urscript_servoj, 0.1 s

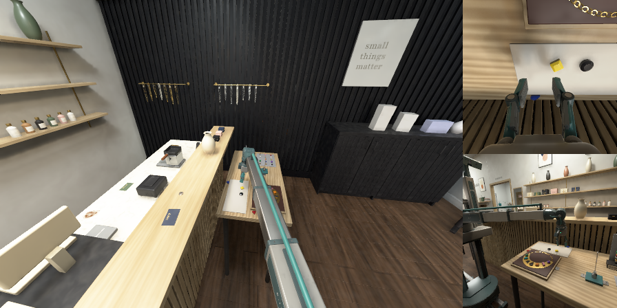R joints -13 92 232 246 9 -89 -79, 965 253 70, 1 16 -99, -100 -4 -2, 44. Torso joints 628. Camera 45 184 795, 86 14 -49, 16 -99 0
servoj([-0.2320, 1.5989, 0.232, 0.246, 0.1565, -1.5489, -1.3767])
rq_move(138)
set_torso([0.628])

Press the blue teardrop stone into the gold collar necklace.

servoj([-0.2923, 1.5886, 0.250, 0.264, 0.1632, -1.5781, -1.5672])
